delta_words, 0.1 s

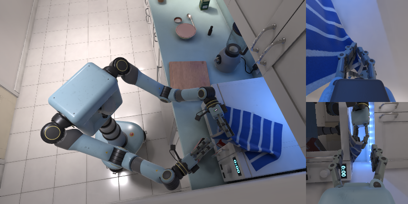R 235 824 200, 77 -5 63, -5 -100 -2, 76. L 328 799 234, 32 0 -95, -39 -91 -13, 3. Camera 1147, -1 89 45, 100 2 0

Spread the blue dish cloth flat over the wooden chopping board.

R up 1 L right 2 down 1 near 1 tipnear 5 ccw 3 tipleft 3 open 3
